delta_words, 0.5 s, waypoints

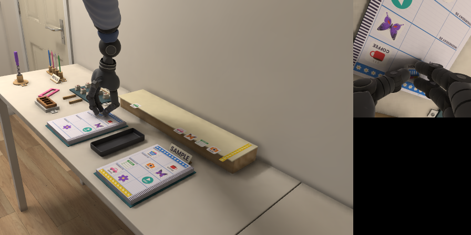R -263 543 1128, -17 98 7, -90 -18 39, 6, tips 0 -15 176, 15 14 178, -15 14 178. Camera 530, 2 44 90, 100 -5 0

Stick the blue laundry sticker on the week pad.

R left 7 away 4 cw 6 open 1t500499501i500500500m500500501
